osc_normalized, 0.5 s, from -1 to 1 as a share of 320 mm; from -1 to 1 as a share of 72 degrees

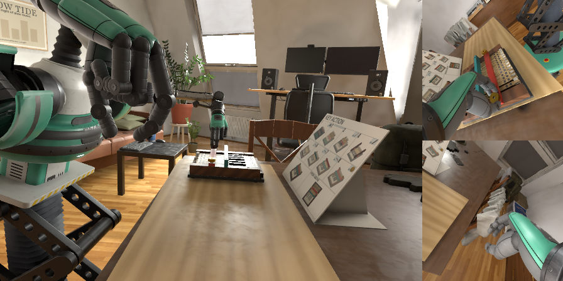R 420 -383 304, 1 0 -100, 100 -1 1, 22, tips 15 28 124, 24 65 125, 6 65 125, -10 40 66, -22 39 59. L 408 536 90, 0 0 -100, -20 98 0, 19, tips 17 -30 124, 24 -64 125, 6 -65 125, -10 -41 57, -22 -41 52. Base. Camera 545 -659 352, -12 97 -20, 99 14 5

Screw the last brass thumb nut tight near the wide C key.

[0.000, 0.000, 0.000, 0.000, 0.000, 0.000, 0.54, 0.000, 0.000, 0.000, 0.000, 0.000, 0.000, 0.000, 0.000, 0.000, 0.000, 0.000, 0.000, 0.000, 0.000, 0.000, 0.002, 0.002, 0.002, -0.001, -0.005, 0.204, 0.91, -0.001, -0.001, -0.003, 0.000, 0.000, 0.000, 0.000, 0.008, -0.004, -0.003, -0.008, -0.006, -0.001, -0.002, -0.003, 0.000, 0.000, 0.000]
